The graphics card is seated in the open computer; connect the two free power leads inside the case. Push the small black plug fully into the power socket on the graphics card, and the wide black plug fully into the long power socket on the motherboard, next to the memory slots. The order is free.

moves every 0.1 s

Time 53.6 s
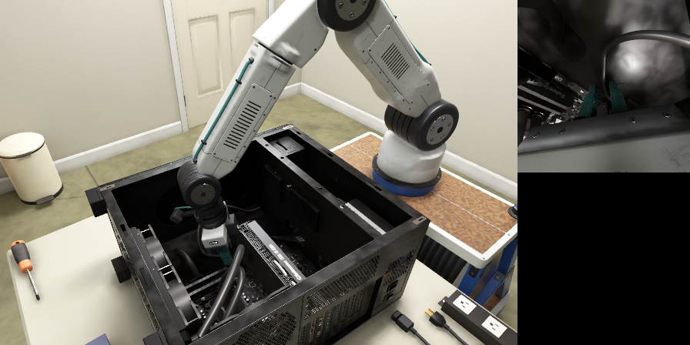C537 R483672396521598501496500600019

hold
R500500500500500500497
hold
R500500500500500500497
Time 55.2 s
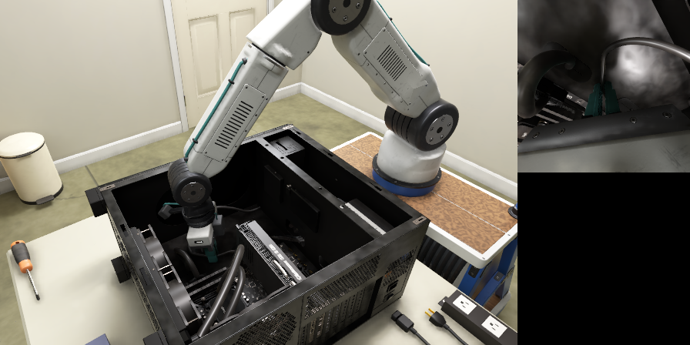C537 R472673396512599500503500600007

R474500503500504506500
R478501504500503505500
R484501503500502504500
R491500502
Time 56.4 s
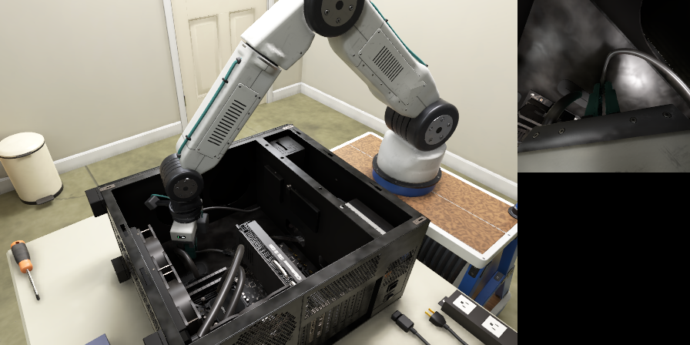C537 R460673400498600500507500600007

R495500504501499504515
hold
hold
hold
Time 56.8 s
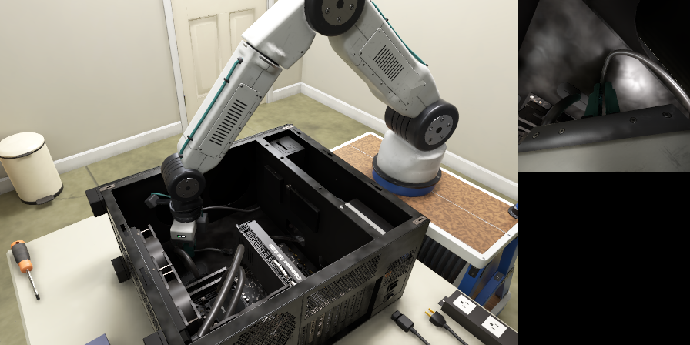C537 R459673400495600500506500600021

hold
hold
hold
hold
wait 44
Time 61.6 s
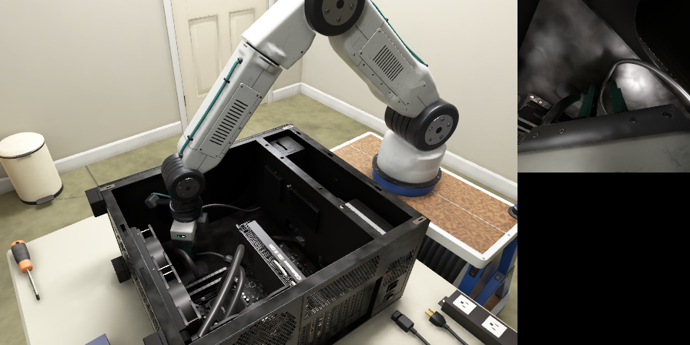C537 R459673400495600500506500600022

R500496500
R502492500500499500504
R508486497500492500500
R514483493501484499514
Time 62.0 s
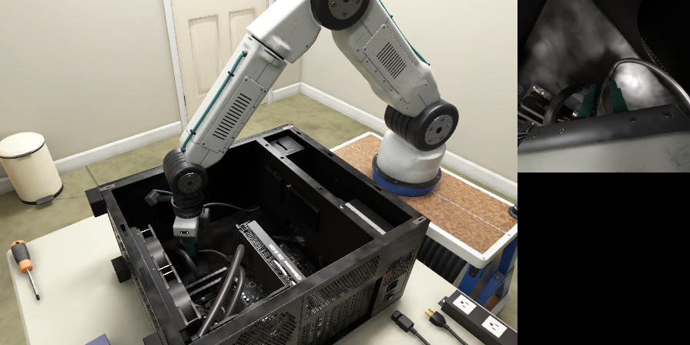C537 R461669399495600500497500600022

R519486491501473499500
R521490490501464498500
R518494492501460498500
R512497494501458499500
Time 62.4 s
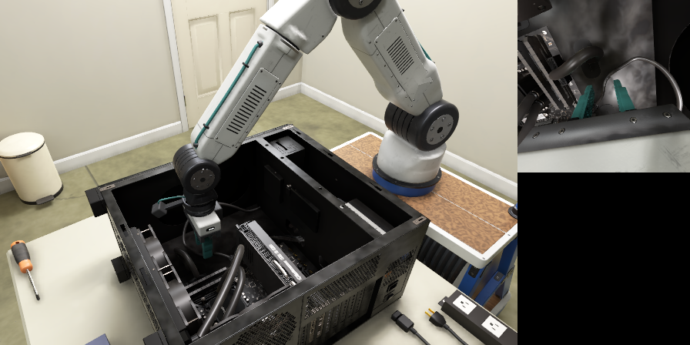C537 R469665396497600500446499584036

R509500496501457499500
R507500496501457498500
R506500496501456498500
R507500496501455499500
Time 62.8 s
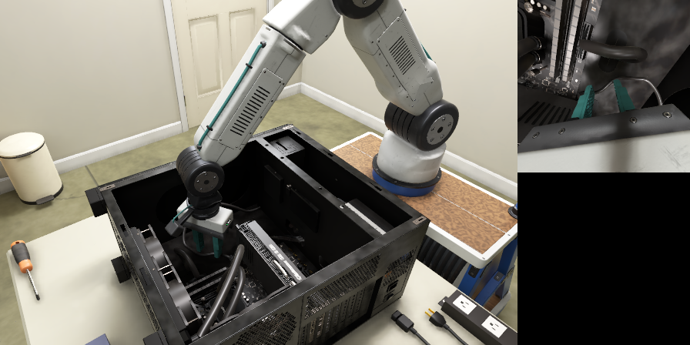C537 R472665394499600500405499532036

R507499496500456499500
R507499496499457498500
R507500497499458496500
R507501499498458494500
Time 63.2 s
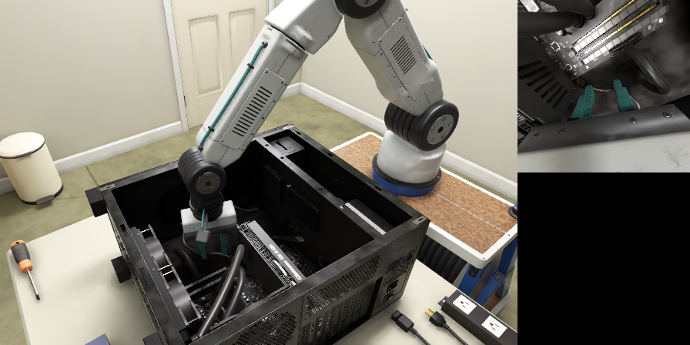C537 R475665392504600500406504467036

R508501502496458492500
R508500504495459489500
R508500504494462488500
R507500504493466489500
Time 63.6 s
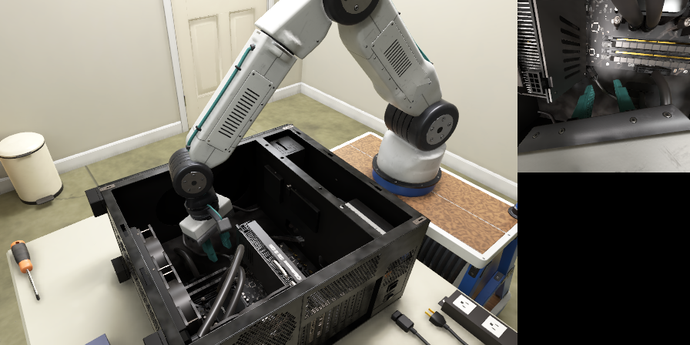C537 R479665394521598498442511419036

R505499503494475491500
R503500502497484494500
R502501501499493498500
hold
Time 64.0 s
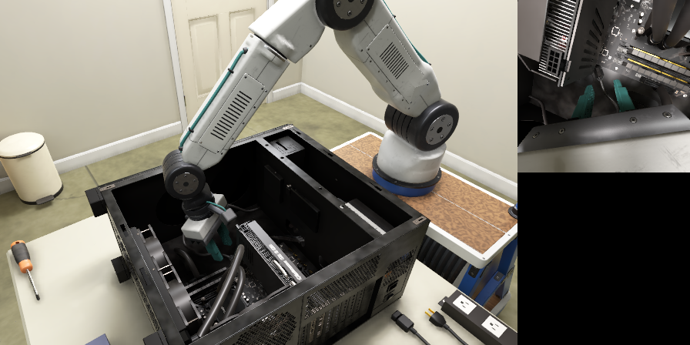C537 R480665395528596499460511409036

R500499500500500500500
hold
hold
hold
R501502500500499499500
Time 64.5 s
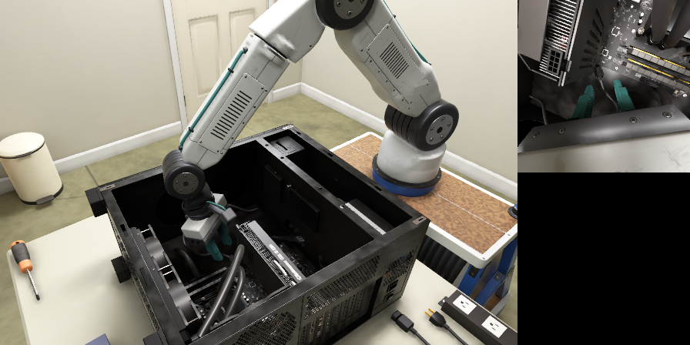C537 R480665395528596499461511409036

R503504500501499497487
R505506501501498494500
R507508501502497493500
R508510501502497493500
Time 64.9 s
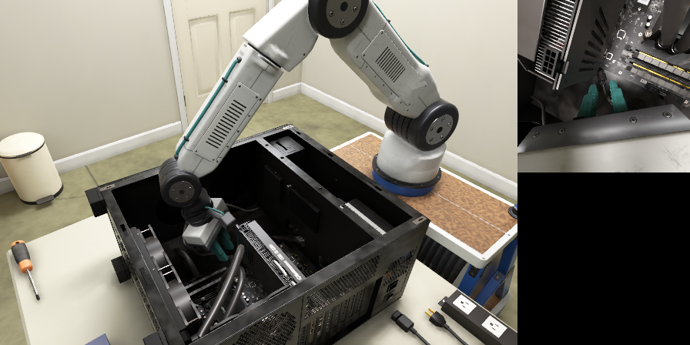C537 R482668395536593503465516408023

R508511500501498495500
R507510500501499497500
R506507500
R503505500
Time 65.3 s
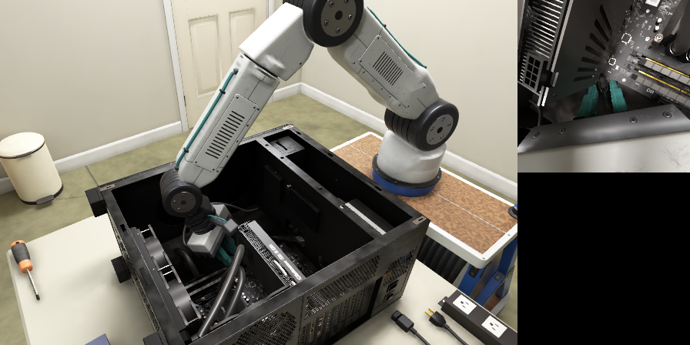C537 R485672395540592504467518407023

R502503500
R501501500
hold
R500500500500500500477
hold
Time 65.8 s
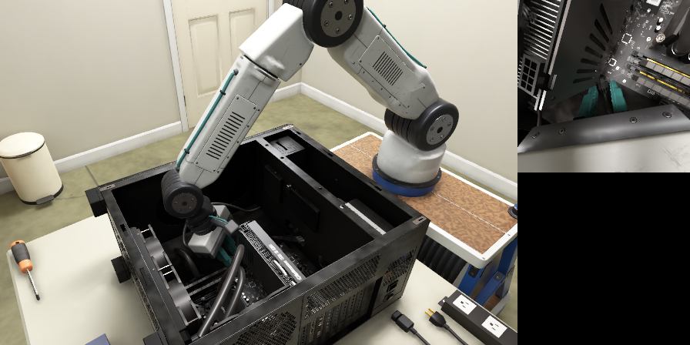C537 R485672395540592504467518407023

hold
hold
hold
hold
R498500501
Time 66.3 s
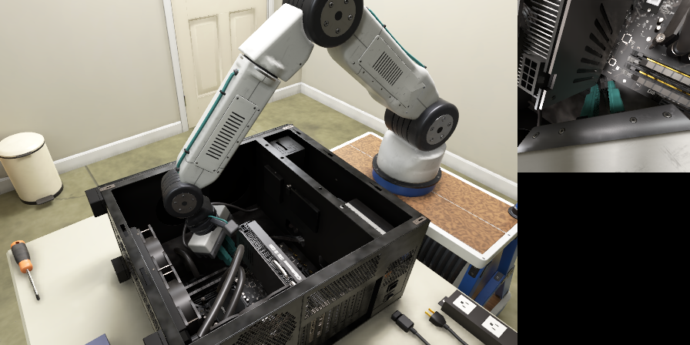C537 R485672395540592504467518407017

R495498501
R491493502500499501500
R489487502501499503500
R489477500503500506500
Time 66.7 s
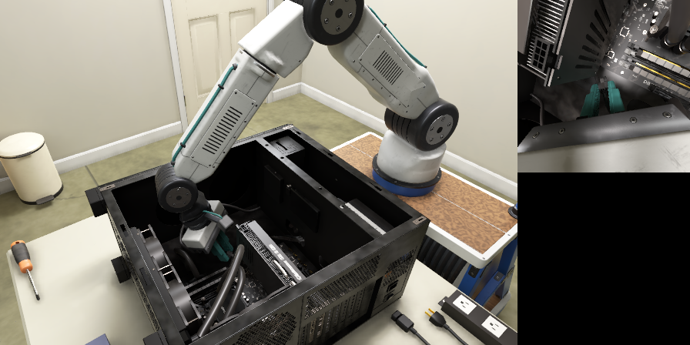C537 R481668396537593505467518407017

R492467498505500508500
R495457498506500509500
R498454499506503508500
R503457501506509507500
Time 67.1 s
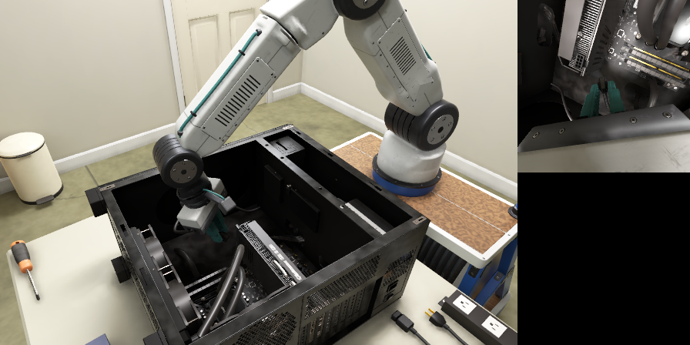C537 R479650395525596512461522410017

R507464504507516506500
R509473507508524505500
R510482509508530505500
R512487510508533505500
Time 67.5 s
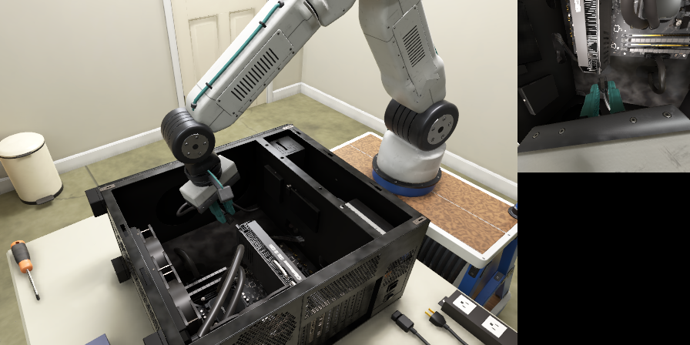C537 R484639398522596514429526435017

R513487511508534505500
R513489509508534505500
R514492507508534505500
R515495504508534504500
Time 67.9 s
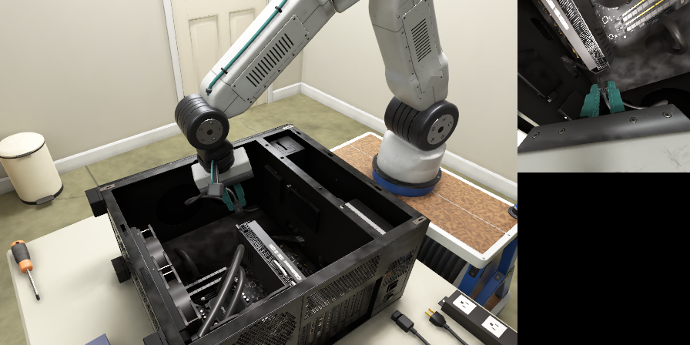C537 R490635402522596514405524483017

R516498502508534504500
R517499500508534505500
R518500500508534505500
R517499500508534505500
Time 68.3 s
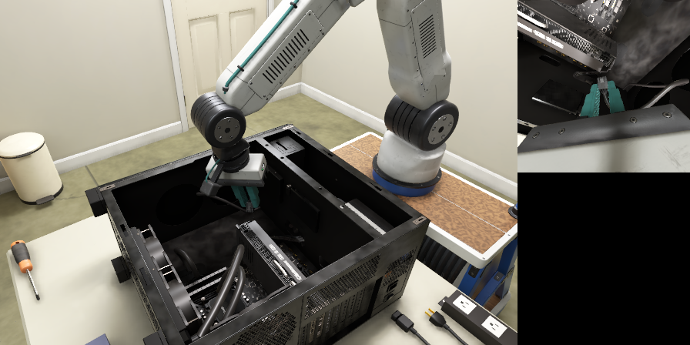C537 R497635402522596514408516535017

R516500499508534505500
R516502499508532505500
R514506498507529504500
R510511496505525503500
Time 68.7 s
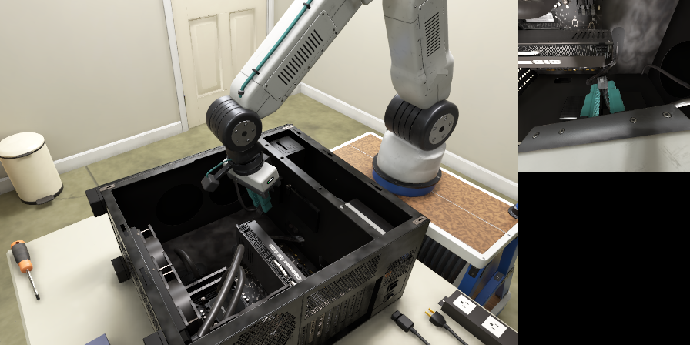C537 R503636401522596515430505571017

R505515495504519503500
R503514496503512502500
R501509498501507501500
R500504499
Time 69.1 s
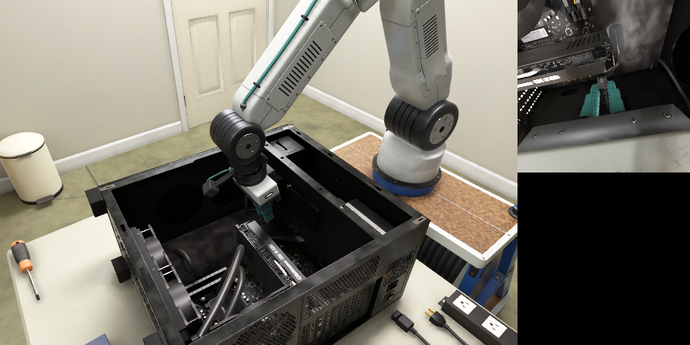C537 R505641399522596514445500584017

R500501500500501500500
hold
hold
R499500499500500500504
R497501498
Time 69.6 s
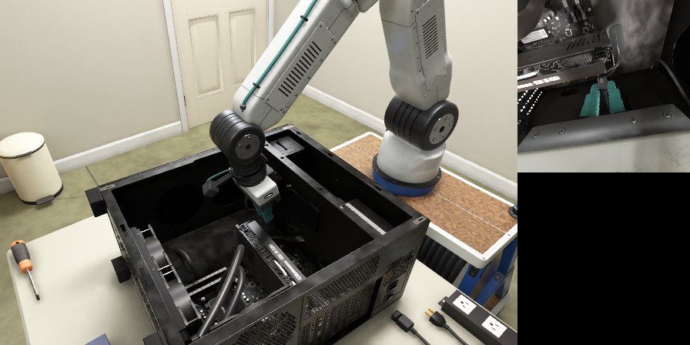C537 R504642399522596514446500584017

R497501497
R497501498
R497500498
R497499498499500501500
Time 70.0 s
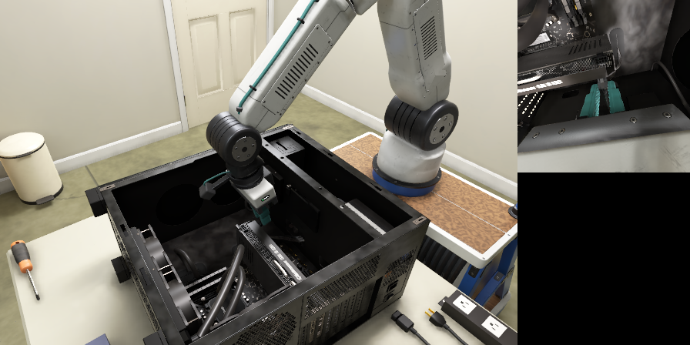C537 R503642398523596514446500584017

R497498498499500502500
R496497497
hold
hold
